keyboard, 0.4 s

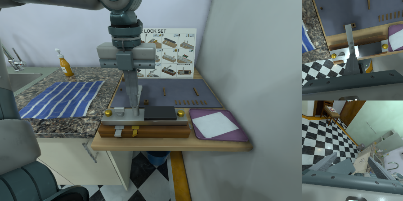R -72 -92 -269, -86 51 -4, -34 -52 78, 128. L -54 228 280, 0 100 -1, 100 0 -5, 0. Base. Head 22 39. Camera 350, 0 63 78, 100 0 0

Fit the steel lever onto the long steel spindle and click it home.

R> s1 L> f10
